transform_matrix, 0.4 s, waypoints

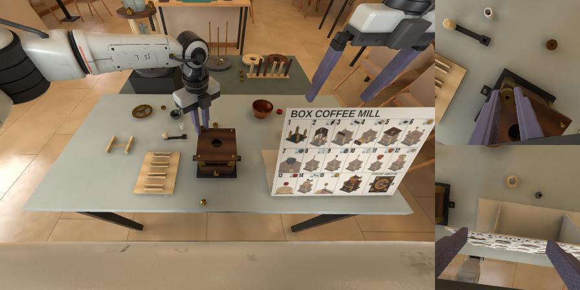R 461 -300 302, 0 0 -100, 0 -100 0, 128. L 515 56 124, 0 0 -100, 62 -79 0, 22. Base. Head 0 54. Camera 143 0 538, 58 0 -81, 0 -100 0
right matrix: 1.000 0.003 0.001 0.461 0.003 -1.000 0.001 -0.300 0.001 -0.001 -1.000 0.302; gripper: 0.128
left matrix: 0.788 0.615 -0.002 0.515 0.615 -0.788 0.000 0.056 -0.001 -0.001 -1.000 0.124; gripper: 0.022
base: 0.000 0.000 0.000
head: -0.002 0.949

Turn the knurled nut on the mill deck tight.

right matrix: 1.000 0.003 0.001 0.461 0.003 -1.000 0.000 -0.299 0.001 0.000 -1.000 0.302
left matrix: 0.975 -0.222 0.001 0.516 -0.222 -0.975 -0.002 0.057 0.002 0.002 -1.000 0.125; gripper: 0.000
